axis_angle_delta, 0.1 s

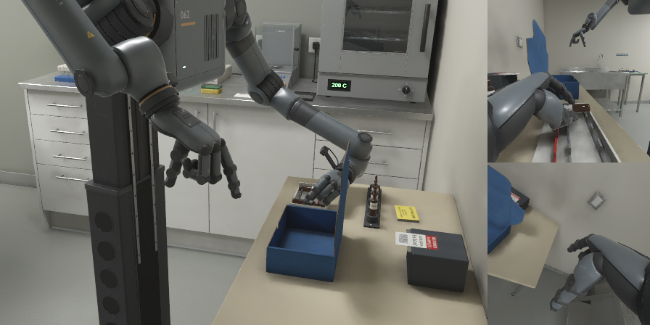R 353 -388 281, 0 0 -100, 100 0 0, 71, tips 17 -13 122, 29 105 124, 6 44 75, -13 40 67. L 356 170 29, -50 -62 -61, -40 79 -47, 6, tips 18 -30 124, 25 -60 125, 6 -45 64, -14 -43 56. Base. Camera 757 -1067 613, -41 85 -35, 90 44 1

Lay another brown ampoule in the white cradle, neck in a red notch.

right position: 0.1 0.0 0.0; rotation: 0.20 0.89 -0.40 0.1; gripper: 7.0; thumb: 0.0 0.0 0.0; index: 0.0 0.0 0.0; middle: 0.0 0.0 0.0; ring: 0.0 0.0 0.0
left position: 0.0 -0.1 0.0; rotation: -0.86 0.27 0.43 0.2; gripper: 0.9; thumb: -0.2 0.3 0.0; index: 0.0 -0.2 0.0; middle: 0.0 0.1 0.0; ring: 0.0 0.0 0.0
base: 0.0 0.0 0.0
